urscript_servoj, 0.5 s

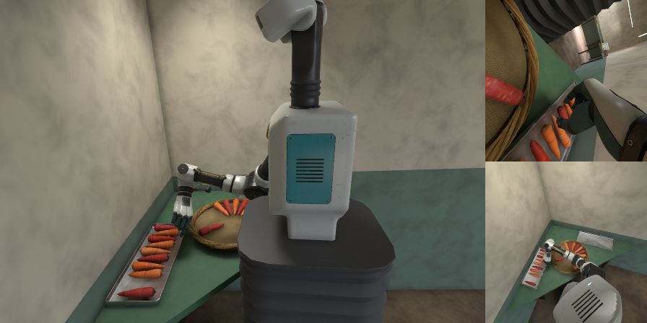R joints 18 26 86 72 -102 -117, 444 -268 96, 34 23 -91, -48 88 4, 19, tips 15 23 124, 15 71 125, 7 43 74, -10 40 66, -22 39 59. Torso joints 453. Base. Camera 45 610 717, 14 -93 -34, -99 -13 -5
servoj([0.3174, 0.4590, 1.4940, 1.2587, -1.7885, -2.0431])
rq_move(205)
set_thumb([0.015, 0.023, 0.124])
set_index([0.015, 0.071, 0.125])
set_middle([0.007, 0.043, 0.074])
set_ring([-0.010, 0.040, 0.066])
set_little([-0.022, 0.039, 0.059])
set_torso([0.453])
set_base([0.000, 0.000, 0.0000])

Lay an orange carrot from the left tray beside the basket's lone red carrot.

servoj([0.4884, 0.1200, 1.3319, 0.8315, -1.5603, -1.8282])
set_middle([0.007, 0.043, 0.075])
